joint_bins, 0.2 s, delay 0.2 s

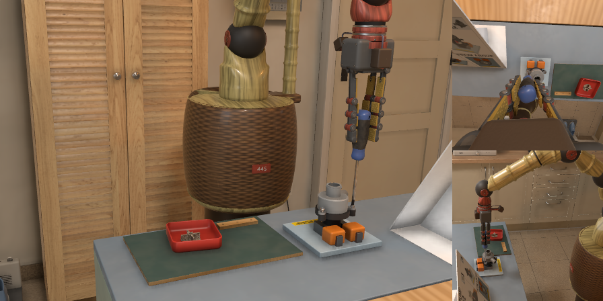R joints 0 26 22 75 0 57 -10, 696 -1 237, 0 1 -100, 16 -99 -1, 31. Torso joints 257. Base. Camera 1520 -568 445, -91 32 -26, 32 95 2

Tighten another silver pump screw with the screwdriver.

128 126 129 129 128 126 217 41 128 128 128 128
